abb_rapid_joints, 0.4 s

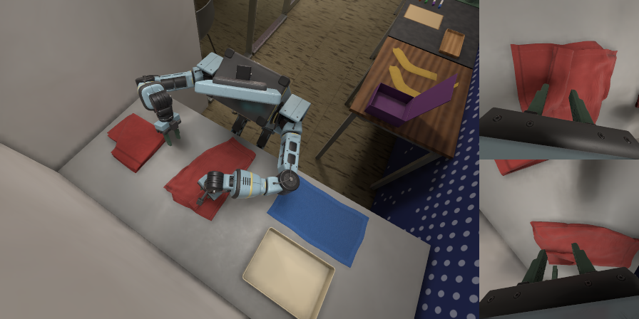R joints 126 42 -58 112 -85 100 -22, 499 -157 1000, 24 27 -93, -97 -2 -26, 48. L joints 124 29 -77 87 92 -86 47, 596 96 882, 10 -27 -96, -20 -95 25, 41. Torso joints 280. Base. Camera 778 369 1907, -37 -21 -90, -56 83 4
T_ROB_R: MoveAbsJ [125.7,42.3,-57.8,112.2,-85.1,100.5,-22.3], vmax, fine, tool0;
T_ROB_R: g_MoveTo 48.4;
T_ROB_L: MoveAbsJ [123.6,29.3,-76.8,87.3,91.9,-86.2,47.3], vmax, fine, tool0;
T_ROB_L: g_MoveTo 40.5;
Set_torso [280.2];
Set_base [0.0,0.0,0.0];

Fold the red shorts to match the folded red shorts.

T_ROB_L: MoveAbsJ [119.6,29.9,-77.9,88.5,88.6,-82.9,47.2], vmax, fine, tool0;
